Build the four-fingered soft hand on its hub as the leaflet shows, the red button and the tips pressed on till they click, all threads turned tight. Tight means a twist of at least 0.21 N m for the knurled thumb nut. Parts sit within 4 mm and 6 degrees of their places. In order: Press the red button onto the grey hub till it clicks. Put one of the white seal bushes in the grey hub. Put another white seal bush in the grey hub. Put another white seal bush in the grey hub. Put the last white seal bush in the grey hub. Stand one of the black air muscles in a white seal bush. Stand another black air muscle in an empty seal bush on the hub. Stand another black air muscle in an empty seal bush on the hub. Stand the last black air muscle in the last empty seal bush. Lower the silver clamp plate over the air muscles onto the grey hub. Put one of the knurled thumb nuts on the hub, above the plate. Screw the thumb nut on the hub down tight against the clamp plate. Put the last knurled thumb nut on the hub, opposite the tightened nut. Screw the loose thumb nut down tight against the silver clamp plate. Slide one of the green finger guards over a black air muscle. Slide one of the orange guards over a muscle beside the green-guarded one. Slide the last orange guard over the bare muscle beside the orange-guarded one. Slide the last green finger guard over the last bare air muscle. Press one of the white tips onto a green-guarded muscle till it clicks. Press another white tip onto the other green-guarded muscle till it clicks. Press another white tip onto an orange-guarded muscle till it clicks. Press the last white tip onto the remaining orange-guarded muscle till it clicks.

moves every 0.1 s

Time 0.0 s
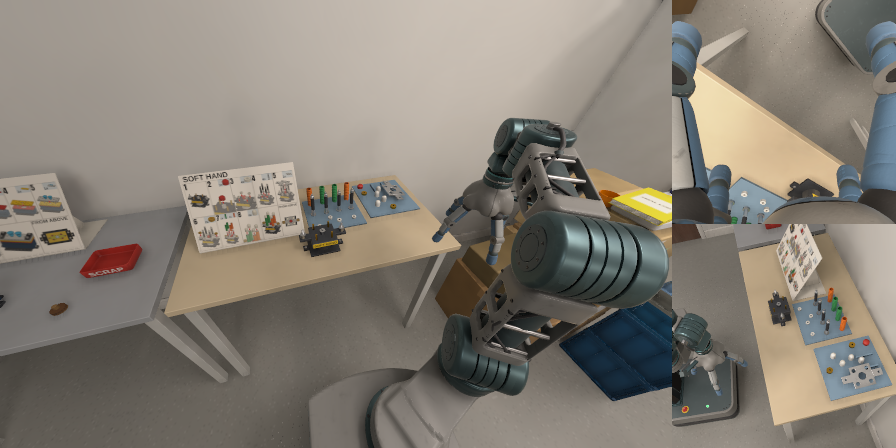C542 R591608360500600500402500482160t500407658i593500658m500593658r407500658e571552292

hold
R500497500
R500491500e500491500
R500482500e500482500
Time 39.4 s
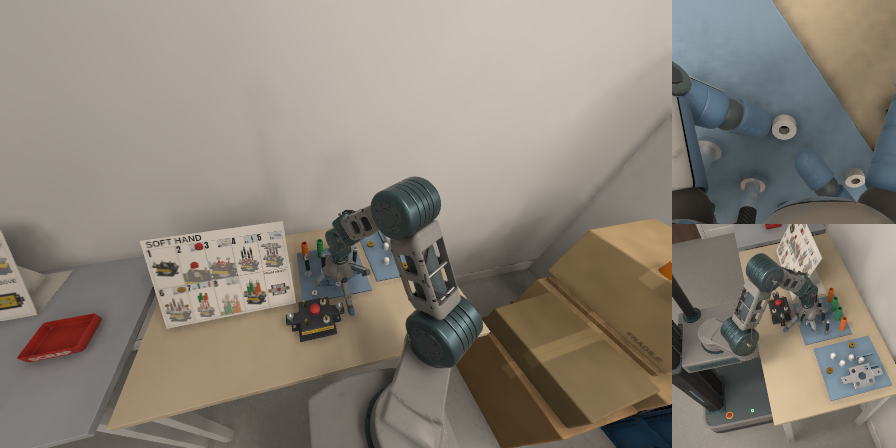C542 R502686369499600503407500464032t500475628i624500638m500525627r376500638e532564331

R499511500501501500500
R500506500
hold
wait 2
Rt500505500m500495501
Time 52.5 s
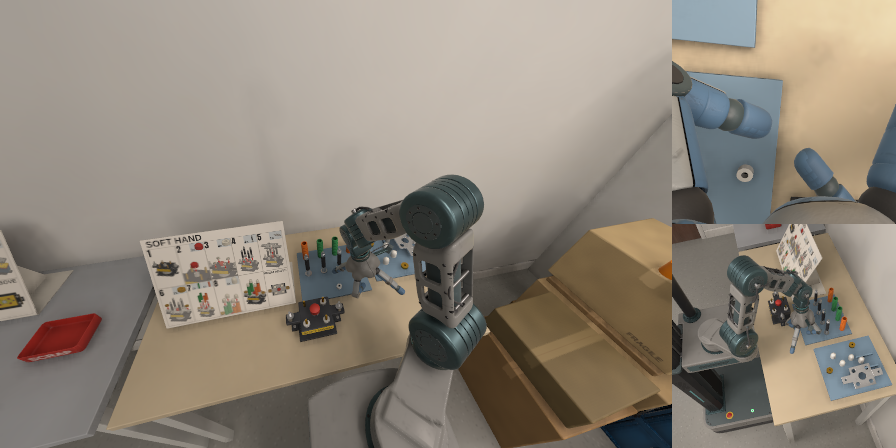C542 R526672362520598502454511412031t500475628i624500638m500525628r376500638e542557319

R482507501503518506500
R480508503503518506500
R480509505503518506500
R480510505502518506500
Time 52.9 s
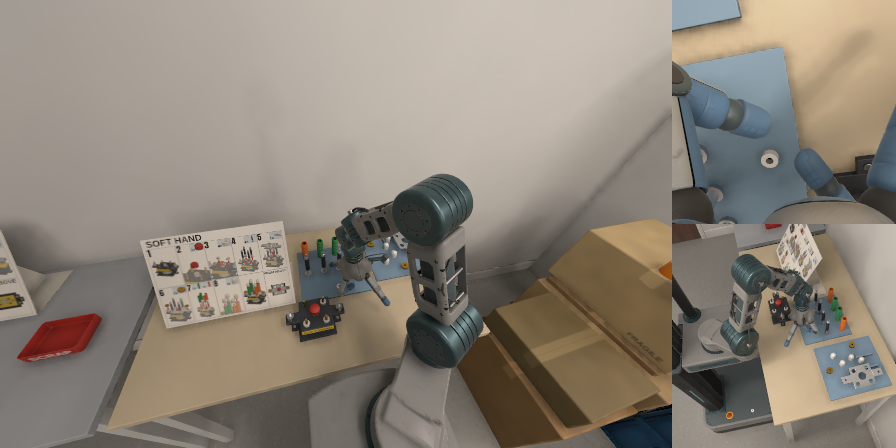C542 R518676363512599503431510428031t500475628i624500638m500525628r376500638e539558322

R479510504502518506500
R479509504502518506500
R480509504501518506500e495507508
R481509504501517506500
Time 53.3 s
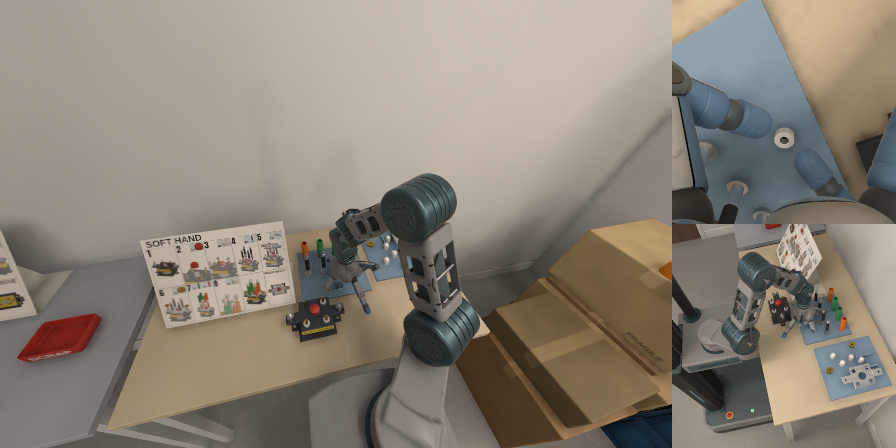C542 R510680365506600503416506447031t500475628i624500638m500525628r376500638e535560326

R484508504501515505500
R487505503500510504500
R492503502500506503500
R497502501500503502500
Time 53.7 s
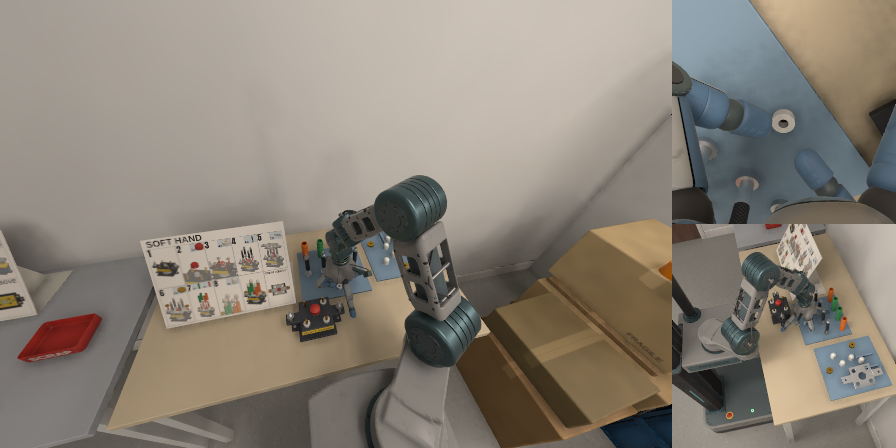C542 R503683366500600503406501465031t500475628i624500638m500525628r376500638e533562328

hold
hold
hold
R501504500t500505500m500495500
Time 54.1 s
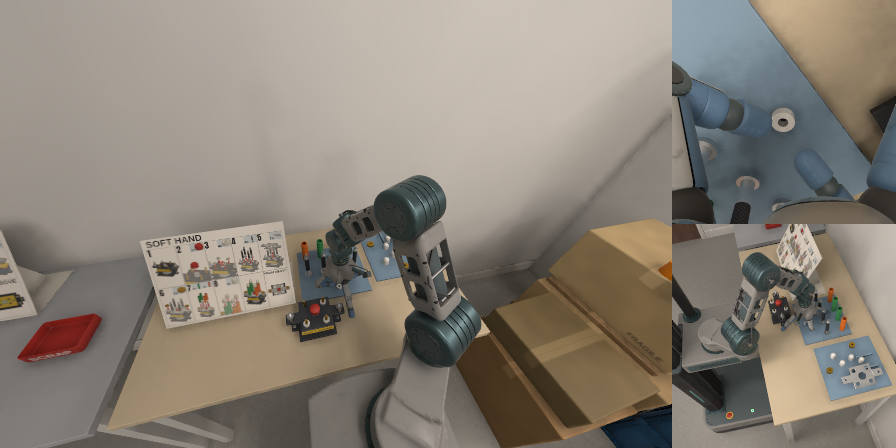C542 R503683366499600503406500466031t500475628i624500638m500525628r376500638e533562329

R502509500500499500500
R501512500t500505500m500495500
R501511500500499500500t500505500m500495500
R500507500t500505500m500495500
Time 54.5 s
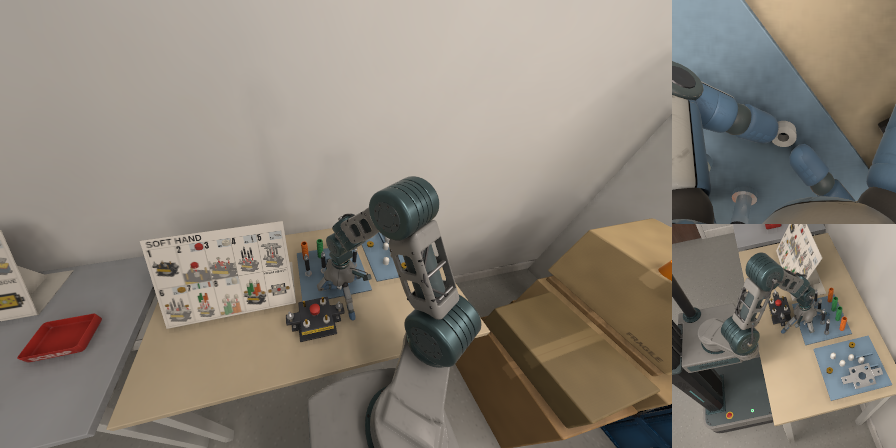C542 R503688366499600503407500464018t500482628i624500638m500519628r376500638e531564331

Rt500505500m500495500
Rt500505500m500495500
Rt500505500m500495500
Rt500500499m500499499
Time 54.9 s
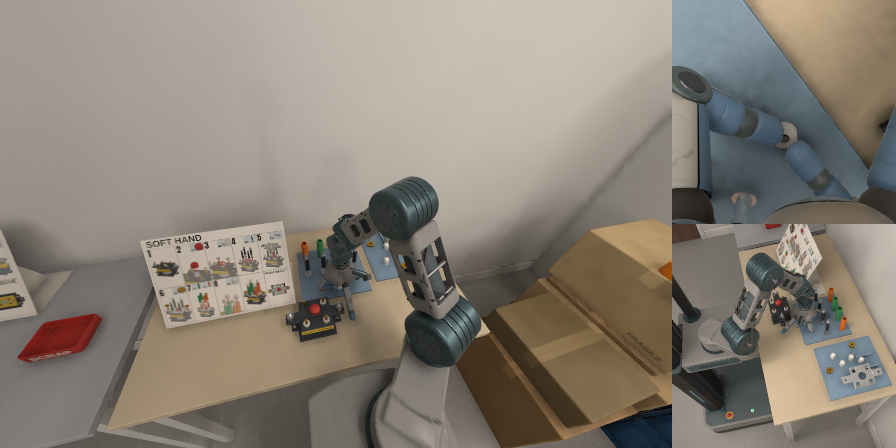C542 R503688367499600503407500464010t500486629i624500638m500516629r376500638e531564331

Rt500501498i497500503m500497497r503500502
Rt500501497i494500505m500496496r506500505
Rt500503498i493500506r507500506
R500499500
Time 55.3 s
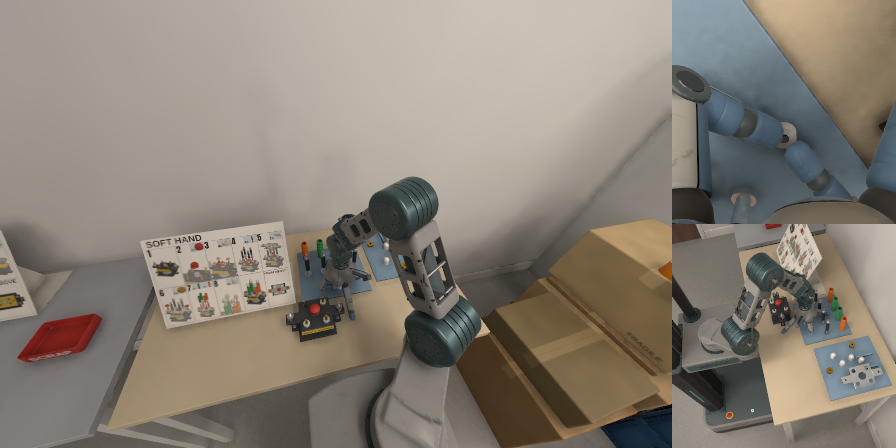C542 R503688366499600503407500464010t500486627i623500639m500515627r378500639e531564331

R500494500i493500505m500496497r507500505
R500487500i493500505r507500505
R500473500i493500505r507500505
R500460500i493500505r507500505
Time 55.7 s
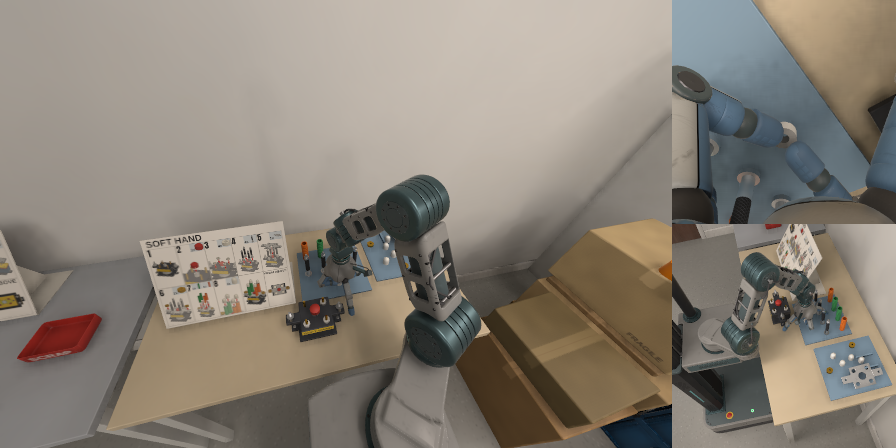C542 R503679366499600503407500464010t500486628i614500646m500515627r386500646e534561328

R498451498i493500505r507500505
R495447495i493500505r507500505
R489447490i493500504r507500504
R483452484500499500500i493500504r507500504
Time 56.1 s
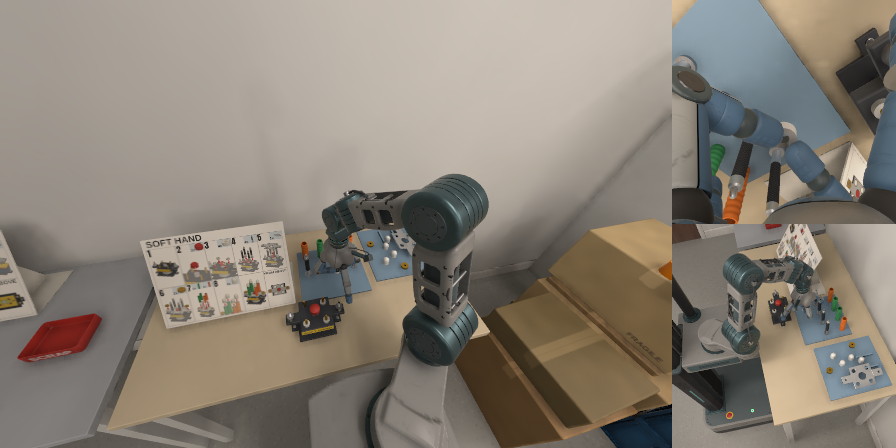C542 R501660364498600503407500464010t500486628i607500651m500515627r393500651e541555317

R474468475i492500504r508500504
R465485467499499499500
R462503463499499499500i495500503r506500503
R462516464499499500500
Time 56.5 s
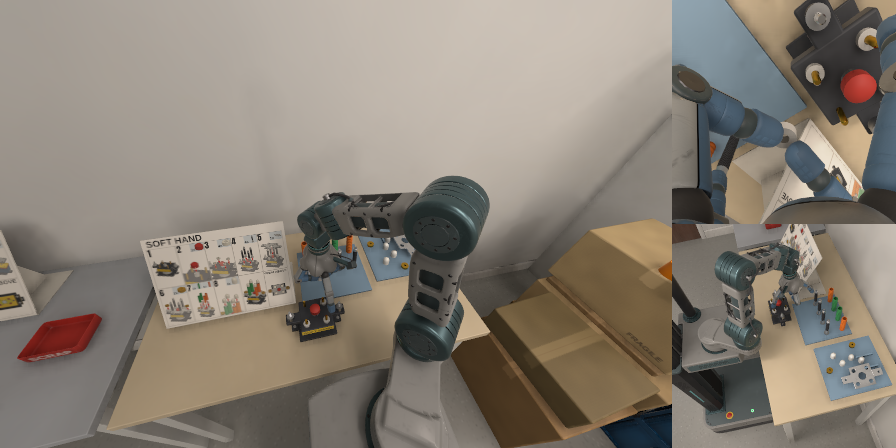C542 R488652351499600504407501463010t500486628i600500654m500515627r401500655e540553311

R466522467
R471522472499499500500
R481518481
R490513490500499501500
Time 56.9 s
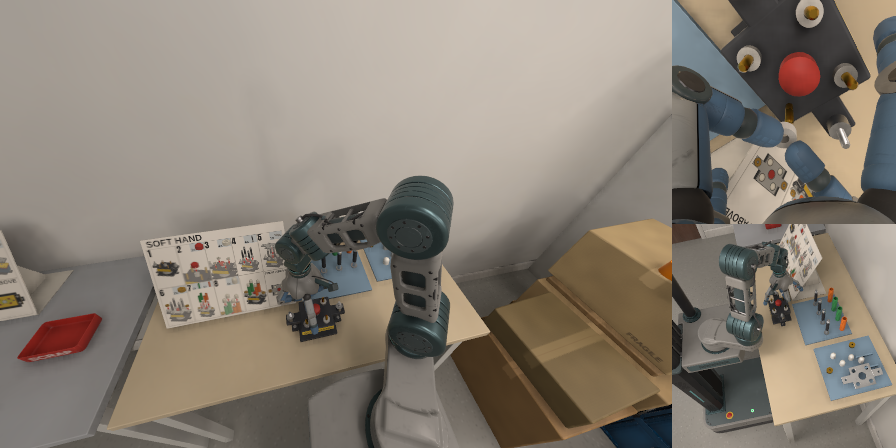C542 R476662339500600503407501462010t500486628i598500656m500515627r403500656e530554312

R497507496
hold
R500500500
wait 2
R500503501
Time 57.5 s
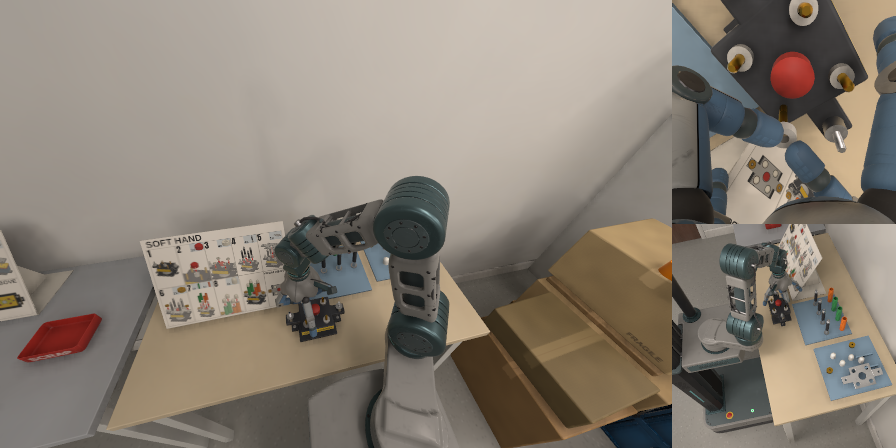C542 R475663339499600503408500462010t500486628i598500656m500515627r403500656e529554312

R501506501
R501508501
R500508500
R500510500501500499500
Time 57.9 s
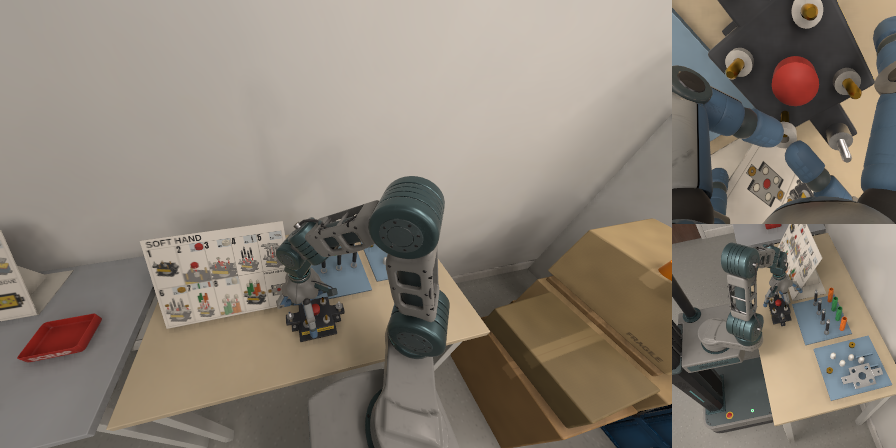C542 R475666339499600503408500462010t500486628i598500656m500515627r403500656e527555313

R500512500501500498500
R500512500501500497500
R500509500501500497500
R499505500501500498500
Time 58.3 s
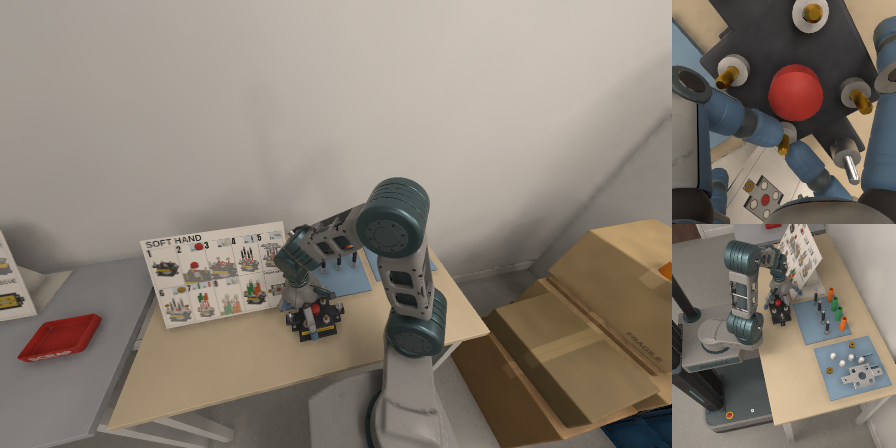C542 R476671339503600504408504462010t500486628i598500656m500515627r403500656e522556314

R500502500501500499500
R500500500
hold
Rt500502498i499500500m500497497
Rt500501499i499500500m500499499
Rt500499500i501500500m500501500
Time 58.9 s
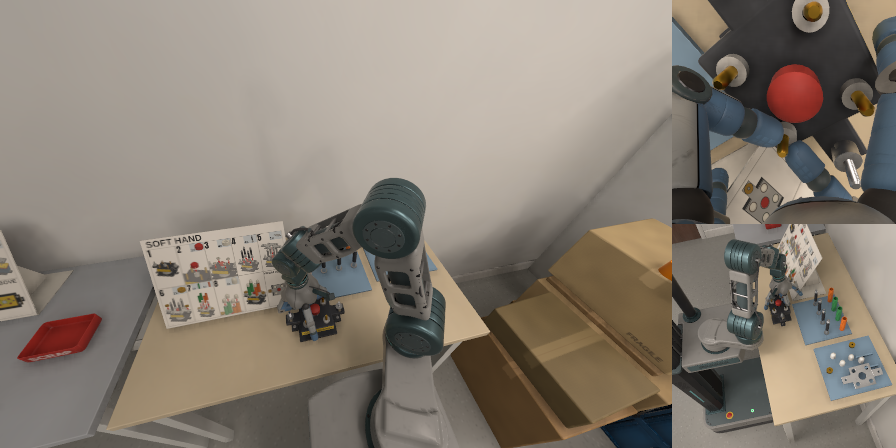C542 R475671339503600505408505462010t500486628i597500656m500515627r403500656e521556314

Rt500496500i501500500m500504500
Rt500494500m500506500
Rt500492500i512500493m500507500r487500493
Ri515500491r485500492
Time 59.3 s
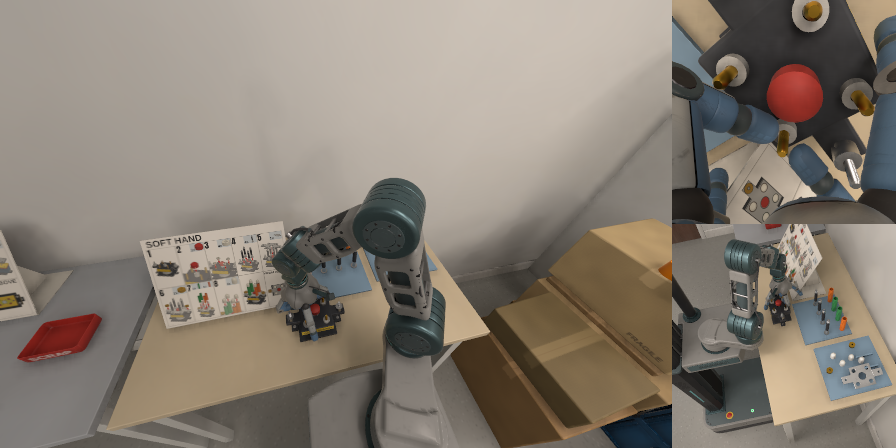C542 R475671339503600505408505462018t500481628i599500656m500519627r403500656e521556314

Ri515500491r485500491
R500499500i514500490r486500490
R500495500i512500490m500501500r487500490
R500490500500501500500i509500492
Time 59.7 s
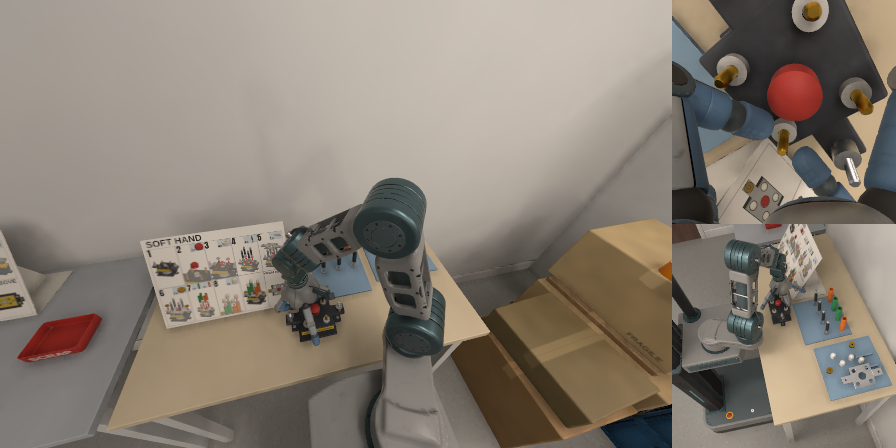C542 R476670339503600505408505462027t500477628i618500643m500523627r383500644e522556314

R500484500498504501500r494500495
R501479501497508502500i503500498
R505477503497512503500
R508476505497515502500r499500499
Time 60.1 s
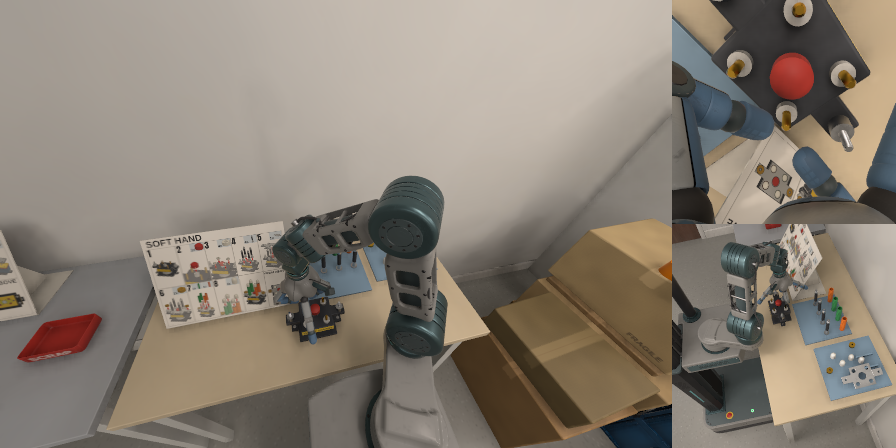C542 R476663339502600503405502469027t500477628i624500638m500523627r377500639e528554313

R513478508498516501500
R516482510499515501500
R517486510499514500500
R515488508500512500500
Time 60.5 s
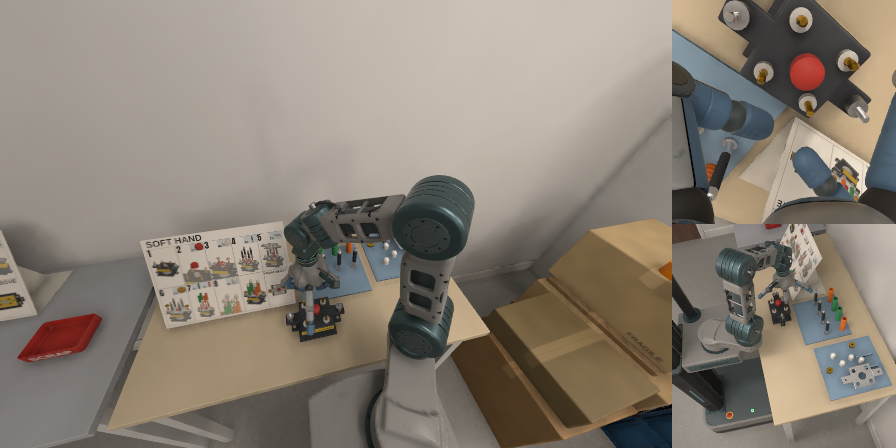C542 R481655343499600500400500492027t500477628i624500638m500523627r376500638e536553311

R510492506500509499500
R507495503500505499500
R503498502500502500500
hold
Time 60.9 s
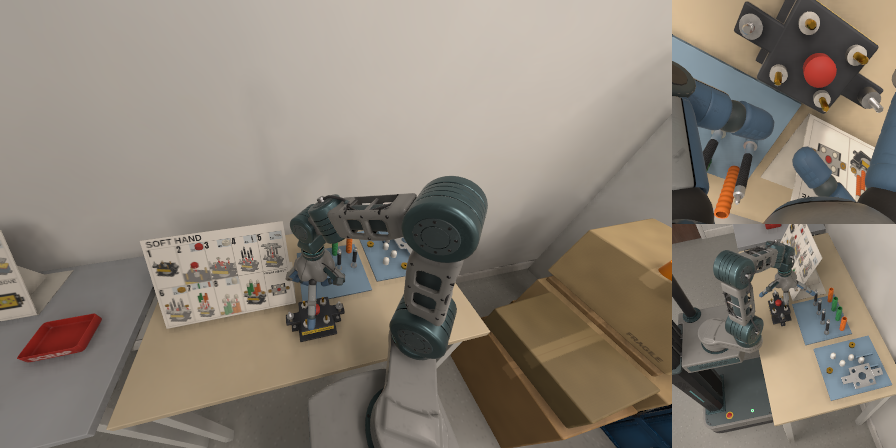C542 R485651345500600500400500503027t500477628i624500638m500523627r376500638e539552310

hold
hold
Rt500498504i499500501m500502504r501500501
Rt500485519i492500507m500516519r508500507
Rt500463530i481500514m500542531r519500514
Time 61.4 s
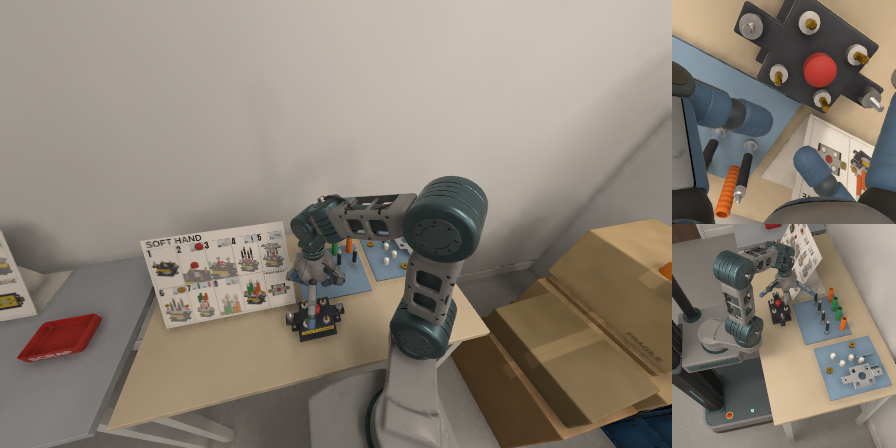C542 R485652345500600500400500503034t500473634i622500640m500526633r378500640e539553310

Rt500441526i474500517m500558527r526500517
Rt500448512i476500514m500552514r524500514
hold
Rt500486497m500518497
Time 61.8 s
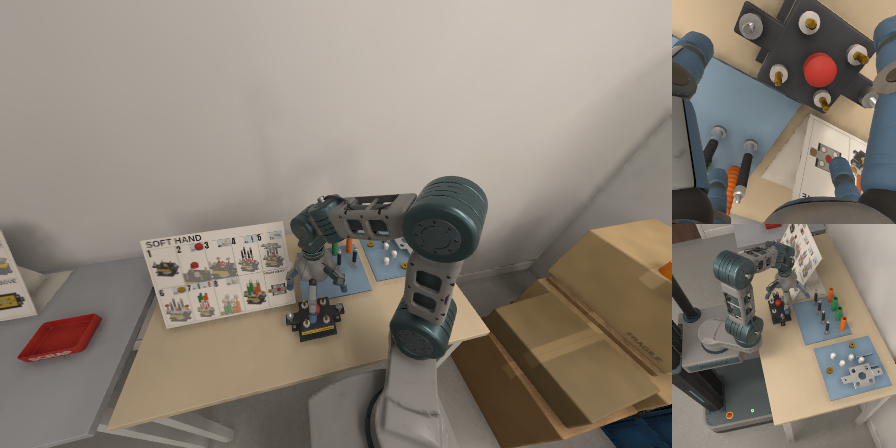C542 R485652345500600500400500503146t500416660i598500656m500581660r402500656e539553310

Ri497500501m500509498r503500501
hold
R501498501500501500500t500511500i488500500m500489500r512500500
R503496503m500488500r512500500
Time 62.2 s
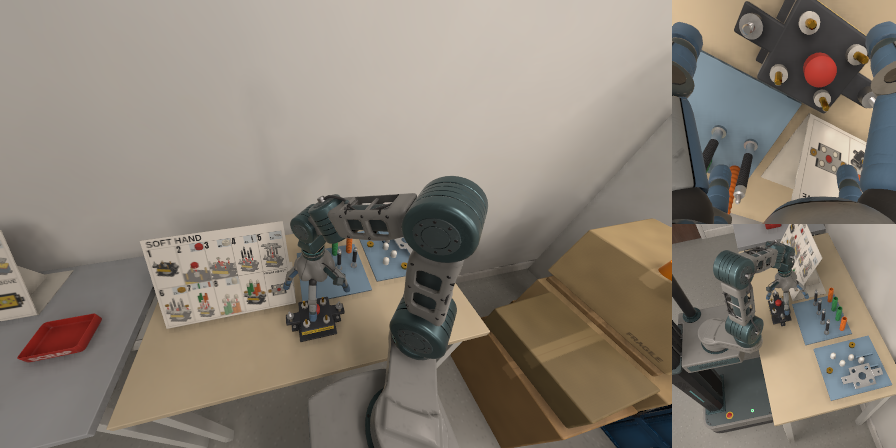C542 R486651345500600500400500504160t500409658i591500658m500591658r409500658e539552310

R505495507500502500500t500511499i490500499r511500499
R507495510500503500500t500510499i490500499m500491499r510500499
R510495514500505500500t500511499i490500499m500490499r511500499
R513495518500506500500t500512500i488500500m500489500r512500500
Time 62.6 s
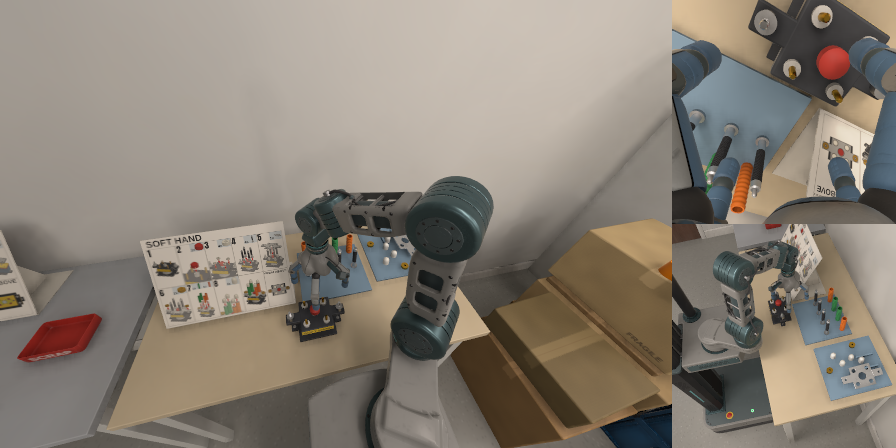C542 R488649349500600500400500508132t500425657i577500658m500576658r424500657e541552310

R516495522500507500500t500513500i488500500m500489500r512500500
R518496525500508500500t500513500i488500500m500488500r513500500
R520497527500509500500t500513500i488500500m500488500r512500500
R520498528500509500500t500512500i488500500m500488500r512500500
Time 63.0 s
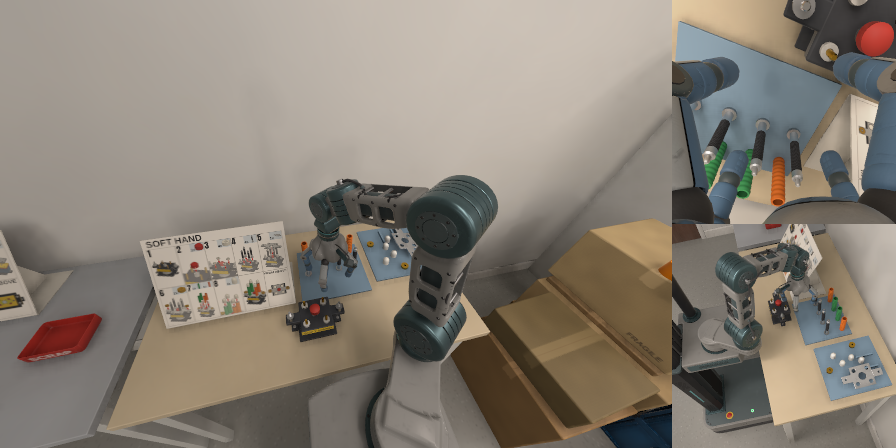C542 R496647360499600500402500520103t500441657i563500657m500563658r438500657e542553312

R520499528500509499500t500512500i488500500m500488500r512500500e504504511
R520499527501509499500t500512500i488500500m500488500r512500500
R520499527501509500500t500512500i488500500m500488500r512500500
R519499528501509500500t500512500i488500500m500488500r512500500
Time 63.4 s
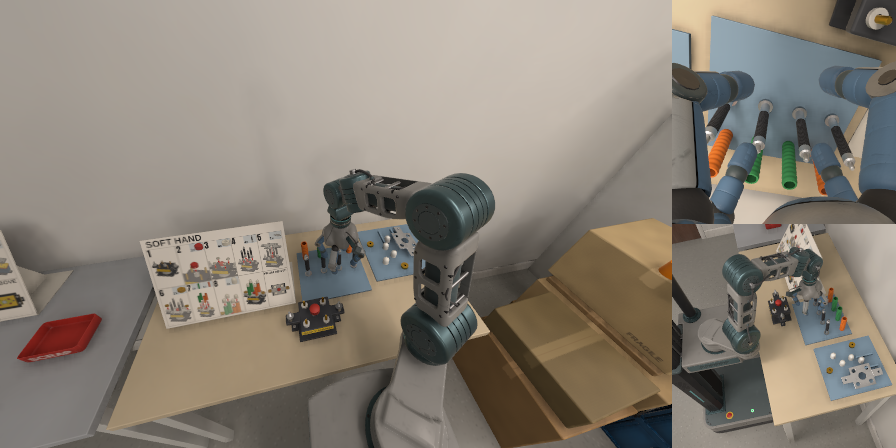C542 R504647371500600500405500533075t500456657i550500658m500549658r451500657e543554317

R520500528500509500500t500512500i488500500m500488500r512500500
R520501527500509500500t500510500i488500500m500487500r512500500
R519502526501508500500t500505500i488500500m500487500r512500500
R517503524501508500500t500503500i495500500m500494500r505500500
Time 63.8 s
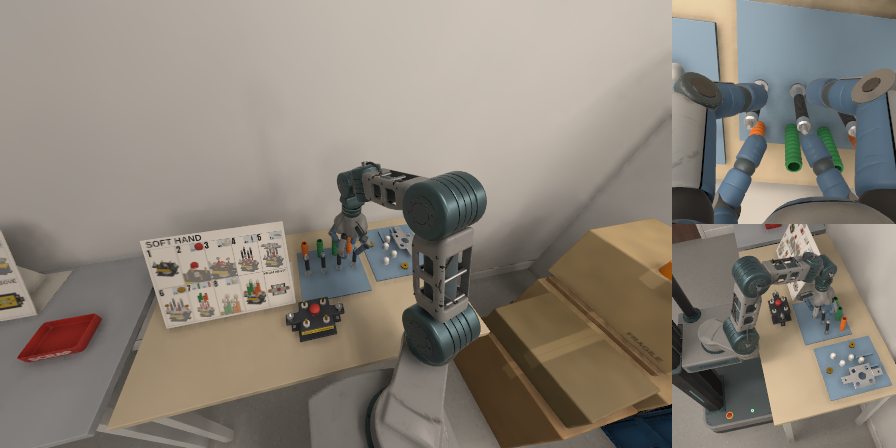C542 R512647383500600500410500544048t500469657i536500658m500535658r465500658e543556323

R515503520500507500500i494500500m500495500r505500500
R512504516500505500500t500504499i495500498m500495498r504500498
R508504512501504500500t500509497i487500495m500486495r513500495
R505505508t500503499i495500498m500495498r505500498
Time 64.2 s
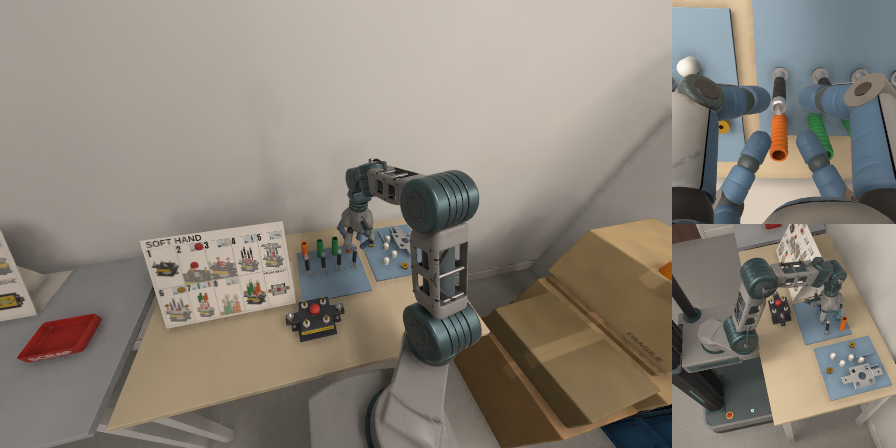C542 R517649390500600500415500552036t500473656i528500656m500527656r472500656e544558328

R504504504501502500500t500497501i502500501m500503501r498500501
R502502502m500507503r494500503
hold
Ri502500501
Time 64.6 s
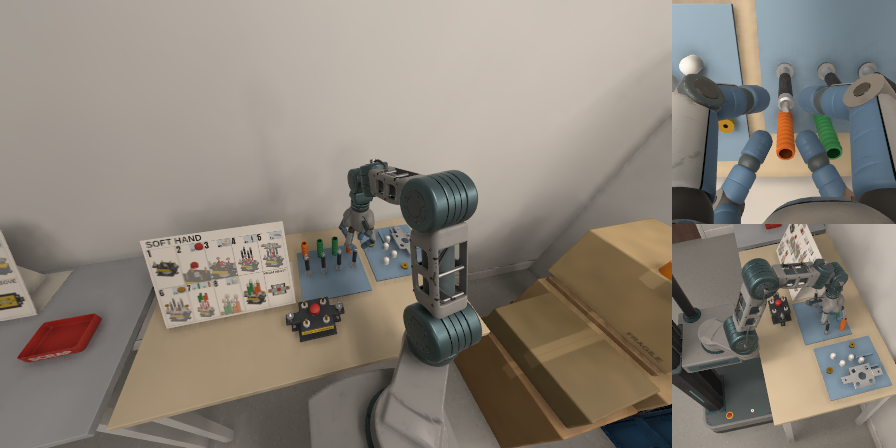C542 R519650392500600500415499553039t500470657i529500657m500529657r471500657e544559329

hold
R499502499t500504500i496500501m500495500r504500500
R499507499
R499514500t500505500i495500500m500495500r505500500
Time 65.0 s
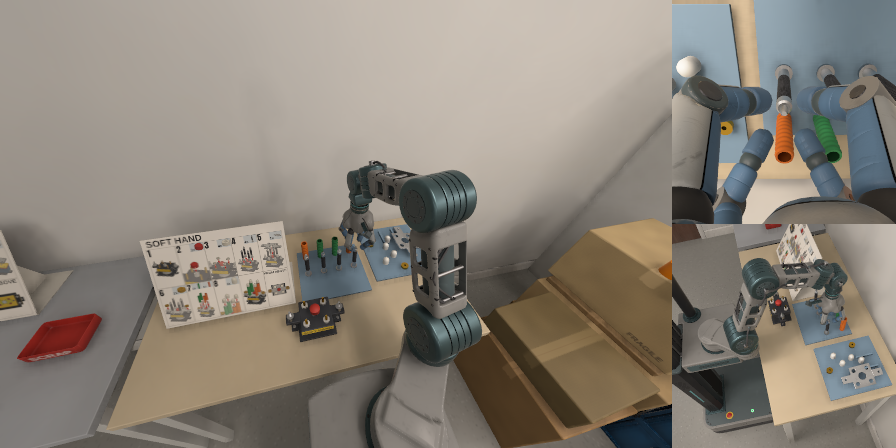C542 R518651391500600500415499553035t500473657i528500658m500527658r473500657e544559329

R499521500t500505500i494500500m500495500r505500500
R499522500t500504500i494500500m500495500r505500500
R500517500t500505500i495500500m500495500r505500500
R500509500500500500500t500505500i494500500m500495500r505500500
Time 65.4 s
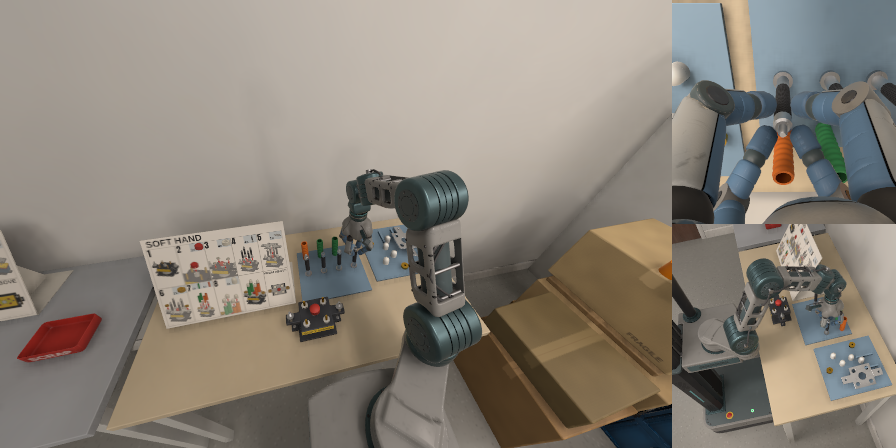C542 R518659391500600500415500553024t500478657i521500658m500521658r478500657e542561332

Rt500505500i494500500m500495500r505500500
R500501500t500505500i495500500m500495500r505500500
Rt500505500i494500500m500495500r505500500
Rt500505500i494500500m500494500r505500500
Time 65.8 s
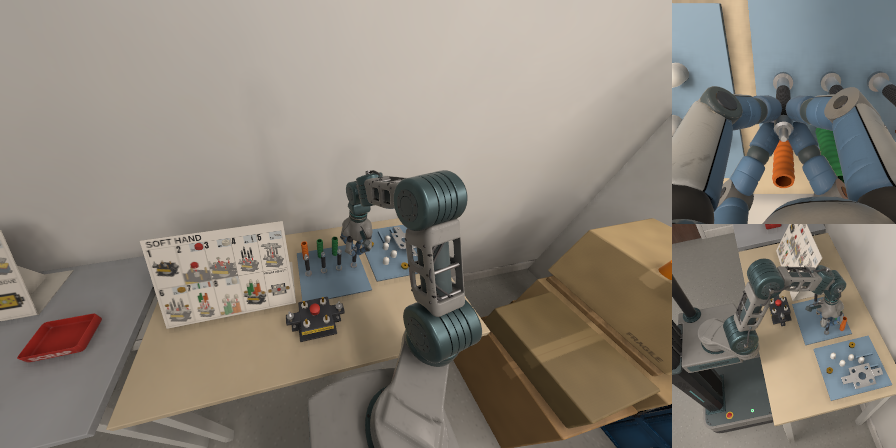C542 R518660391500600500415500553014t500484658i516500658m500516658r483500658e542561333

Rt500503498i494500497m500495497r505500497
Rt500510494i484500490m500484490r516500491
Rt500517489i474500482m500474482r526500483
Rt500518489i471500480m500471481r528500481
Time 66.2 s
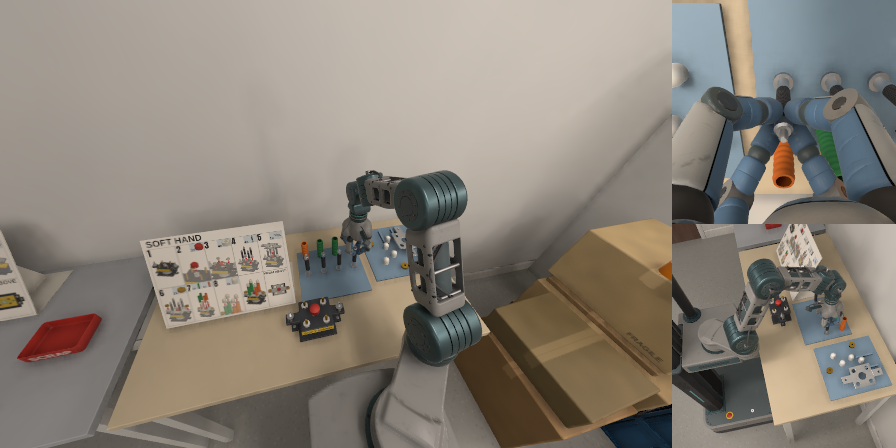C542 R518660391500600500415500553010t500486656i514500657m500514657r485500657e542561332

R500496500m500472482
R500490500r527500482
R499479498
R498468494
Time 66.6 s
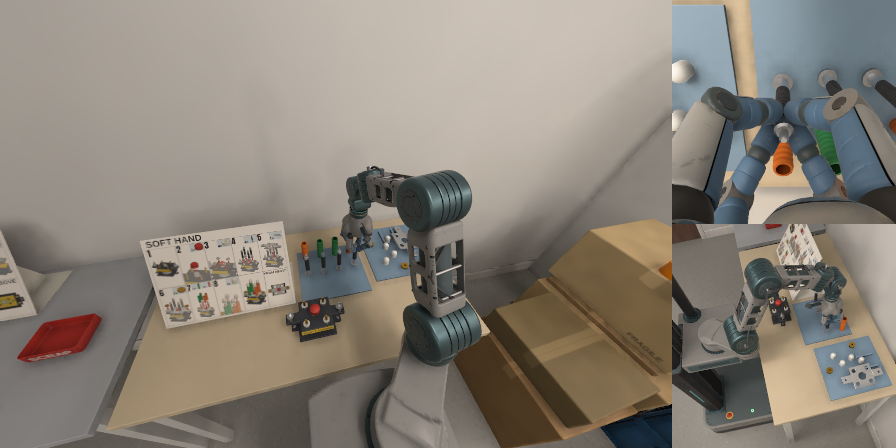C542 R518654391500600500415500553009t500486656i514500657m500514657r485500657e543560330

R494461485
R489461472
R484467461
R481474454
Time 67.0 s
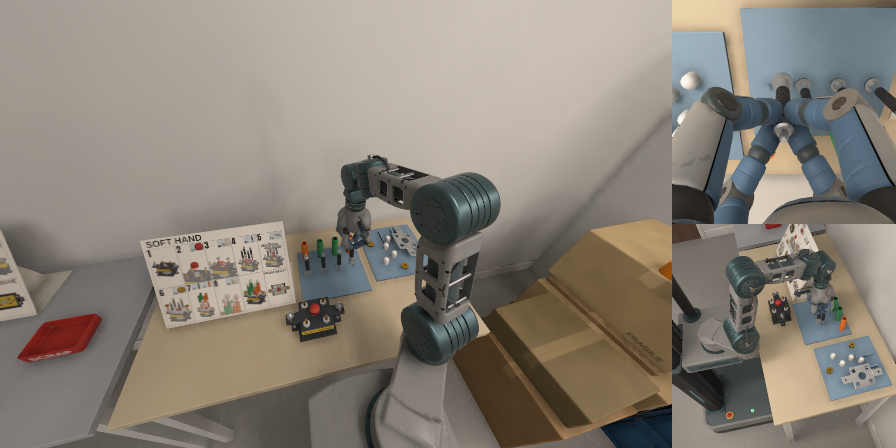C542 R514640381500600501415499553009t500486656i514500657m500514657r485500657e546554318

R480480451
R480484449
R479487448
R479489448
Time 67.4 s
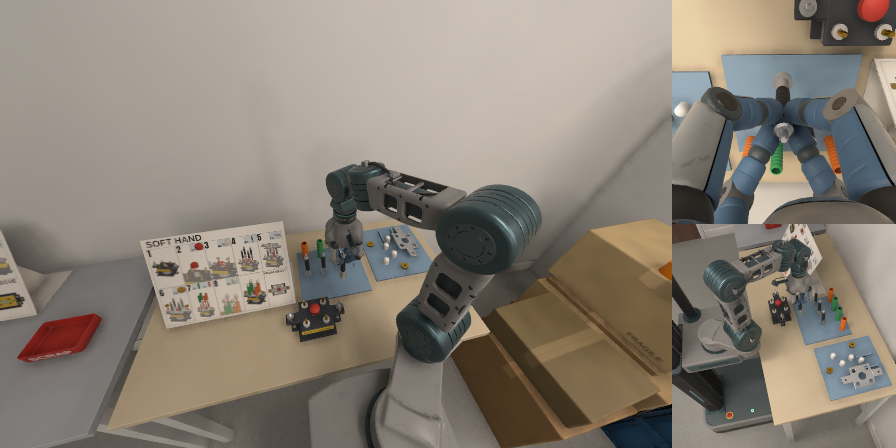C542 R505633359500600501416499554009t500486656i514500657m500514657r485500657e551552304

R479491448
R479493447
R480498450
R482504454
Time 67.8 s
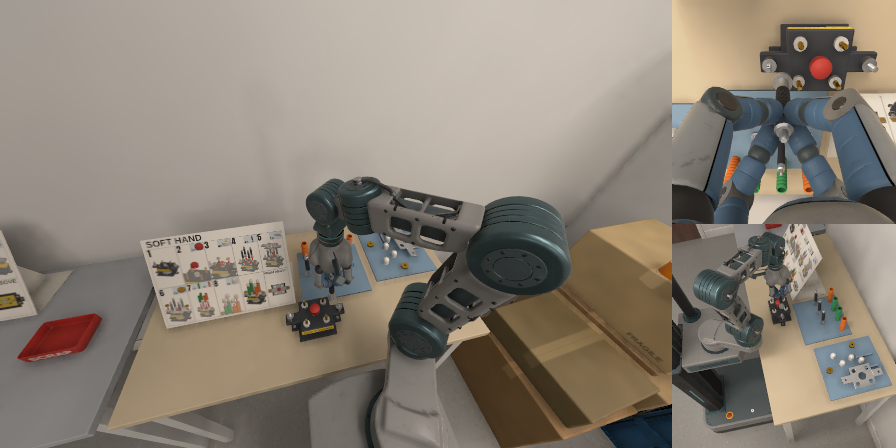C542 R496630335500600501415499553009t500486656i514500657m500514657r485500657e557553298

R486509465
R491512479
R496511491
R499506497
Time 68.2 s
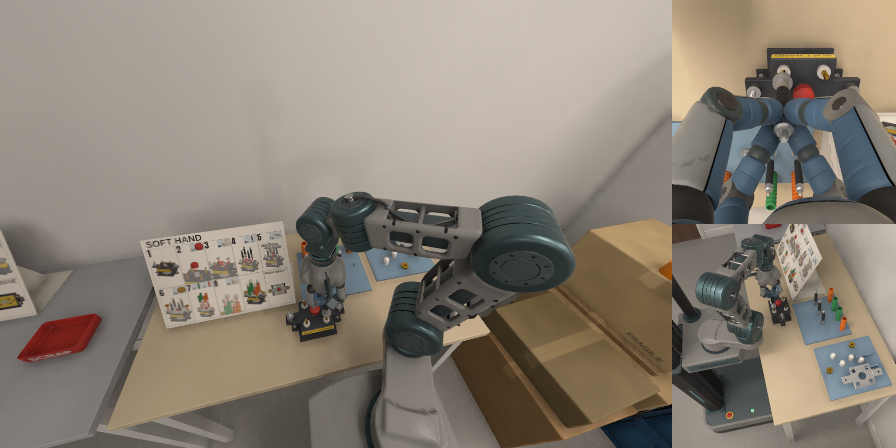C542 R493635327500600501415500553009t500486656i514500657m500514657r485500657e558554299

hold
hold
hold
R501504500499500501500e501497502
R501509500
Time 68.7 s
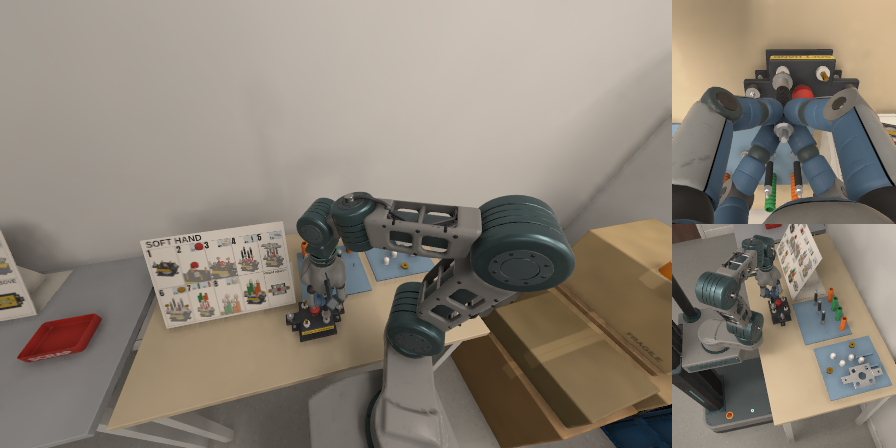C542 R493635327500600500415500553009t500486656i514500657m500514657r485500657e558553300

R501513500
R499514500500499501500
R500515500
R502520500
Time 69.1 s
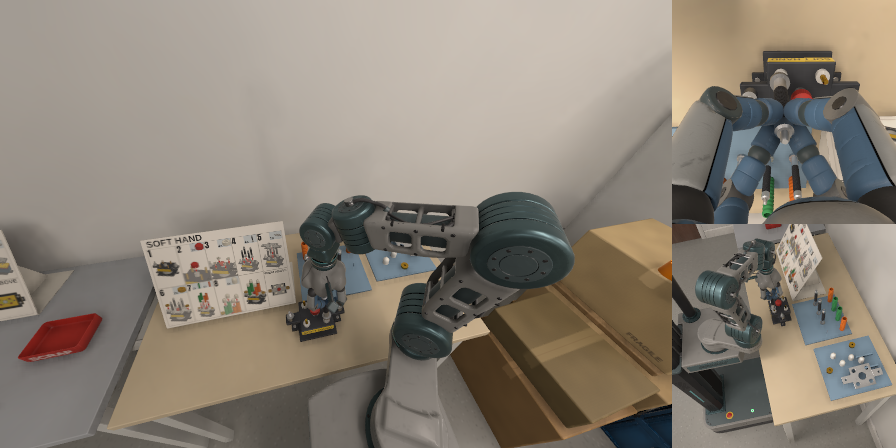C542 R493638328498600500415498553009t500486656i513500657m500514657r485500656e557553301

R502520501
R501513501
hold
R501507500
